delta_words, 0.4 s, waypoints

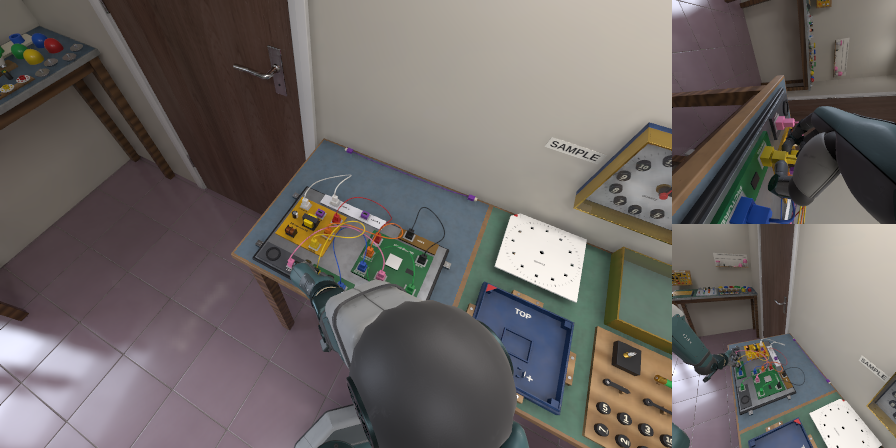R -43 714 309, 25 76 60, -87 -10 49, 8, tips 16 31 106, 18 62 109, 6 45 63. Base. Head 77 58. Camera 742, 0 85 52, 100 0 0

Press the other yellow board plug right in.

R up 14 tipaway 0 open 1t502501500i500501499m500499508 B500500500 E499500
